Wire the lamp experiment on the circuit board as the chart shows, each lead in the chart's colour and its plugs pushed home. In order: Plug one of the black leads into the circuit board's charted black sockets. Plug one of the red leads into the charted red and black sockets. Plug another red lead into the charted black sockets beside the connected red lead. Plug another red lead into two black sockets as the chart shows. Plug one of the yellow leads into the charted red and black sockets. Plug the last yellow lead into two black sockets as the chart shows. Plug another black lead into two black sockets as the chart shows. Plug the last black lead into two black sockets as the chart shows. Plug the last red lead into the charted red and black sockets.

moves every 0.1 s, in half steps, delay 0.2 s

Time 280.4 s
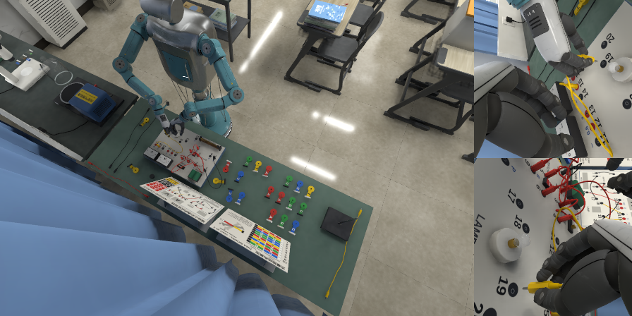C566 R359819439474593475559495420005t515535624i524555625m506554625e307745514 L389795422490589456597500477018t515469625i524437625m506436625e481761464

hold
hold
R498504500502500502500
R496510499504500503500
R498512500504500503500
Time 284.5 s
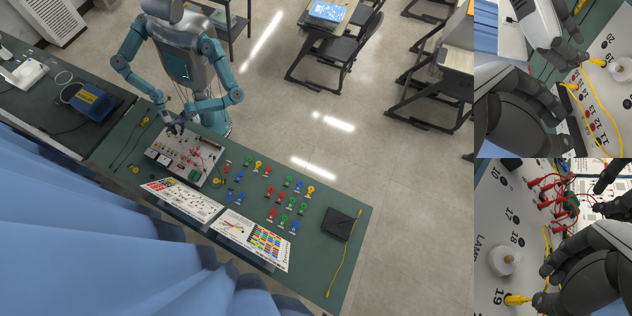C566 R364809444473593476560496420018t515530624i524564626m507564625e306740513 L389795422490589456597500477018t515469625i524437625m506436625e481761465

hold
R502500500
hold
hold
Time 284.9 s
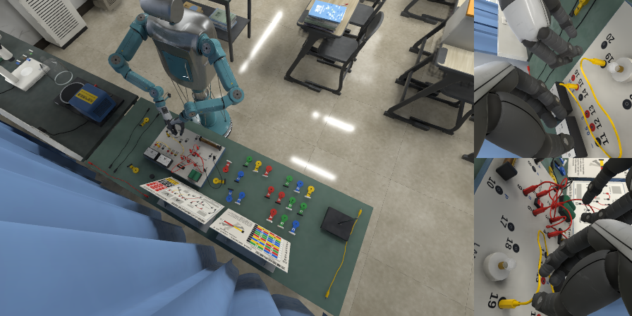C566 R365805445473593476560497420018t515530624i524564626m507563625e305737513 L389795422490589456597500477018t515469625i524437625m506436625e481761464

Rt500496501i500506501m499497498
Rt500483503i498520503m498485486
Rt500468501i495533500m499480468
Rt500463498i495533497m500486459
Rt500472496i494524495m501496466
Ri495512497m501500481
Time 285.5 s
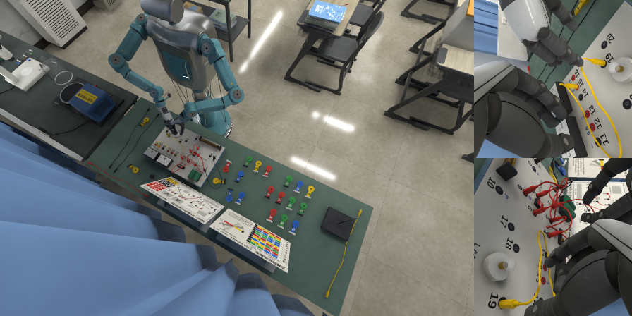C566 R365805445473593476560497420043t515509627i521588628m505546603e305737513 L389795422490589456597500477018t515469625i524437625m506436625e481761464

Rm501499492
Rm500499496
hold
R496500499t500507502i500498501m500500499 L498498500t500503500i500498501m500498500
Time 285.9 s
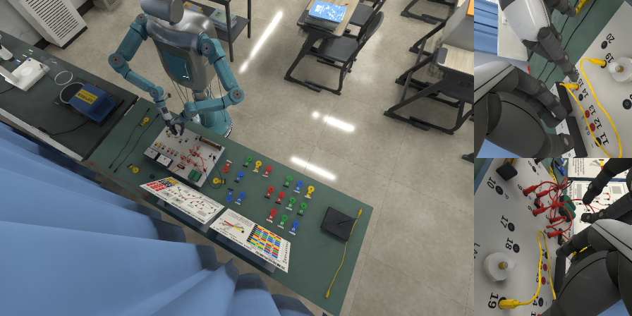C566 R365805445473593476560497420072t515488623i515606624m506544576e305737513 L389795422490589456597500477018t515469625i524437625m506436625e481761464

R484494498505494497500t500513502i500492502 L493486505502504498500t500504500i500496501m500496500
R470488496509488493500t500516501i500489501 L486470510504506499500i500497500
R448478493515482490500i500488501 L477452517504508499500
R434472493520476487500t500508499i500493499e459464523 L473438523506510497500
R427466488521474483500t500510499i500492499e460488527 L470430524508512497500i500499500
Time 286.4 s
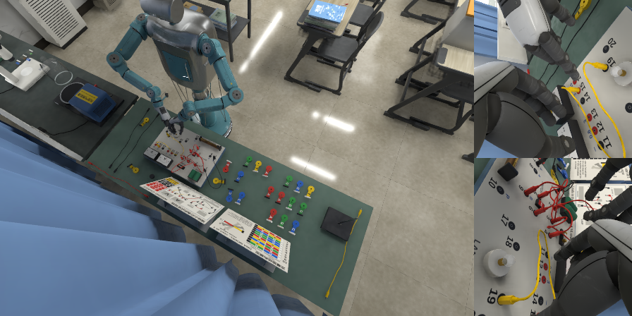C566 R362804444476594478563498423056t515499625i515597626m506544574e302734514 L388792423489590457597500475024t515473625i524434626m506433625e480760463

R427468488523474483500t500514500i500490500e470512524 L468428526508512497500
R427468488523472483500t500514500i500488500 L468428526508512497500
R439470492518472484500t500511500i500488500 L471438522508512497500
R454478494514478488500t500509500i500488500 L477452517506510499500
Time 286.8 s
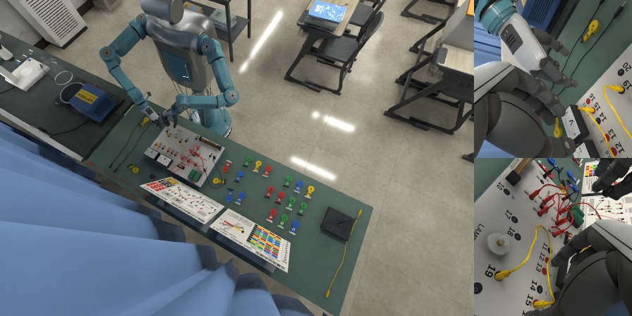C566 R347798443489599490576502435038t515512624i515586625m506544574e294731519 L381777429488592463594500467025t515473625i524433625m506433625e472756457

R474488497509488491500t501500500i500495500 L486470510504506499500
R490494499t501503499i501494499m500500499
Rt500499500i500497500m499500500
Rt500503500i500495500m500500501
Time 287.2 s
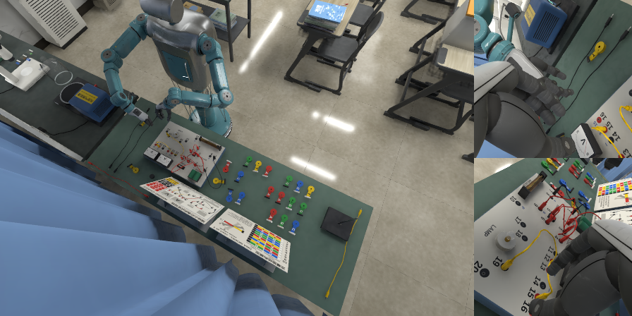C566 R337793442500600500585500448020t515523624i515572626m506544574e295735519 L376767433487594468592500460026t515473625i524433625m506433625e465752453

Rm500500501
Rt500501500i500499500 L500500500
Rt500509499i501491498m500500498
Rt499500500i500499500m500500499 B500501500
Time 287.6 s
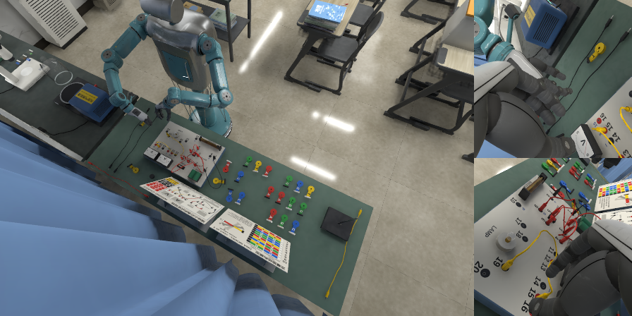C566 R337793442500600500585500448017t515524624i515568625m506543575e295735519 L376766433487594469592500460026t515473625i524433625m506433625e464752453

Rt500506499i500493498m500500498 B500503500
Rt500498501i499504501m500500501 B499507500
B499511500
B499514500
